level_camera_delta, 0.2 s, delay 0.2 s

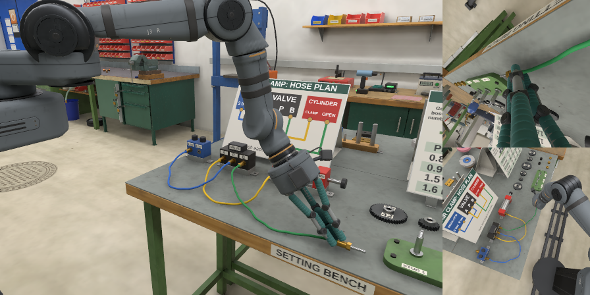R 249 404 548, 53 78 -33, -67 63 41, 11. Camera 1283, 0 34 94, 100 0 0

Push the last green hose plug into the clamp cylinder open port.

R484465528500458498490
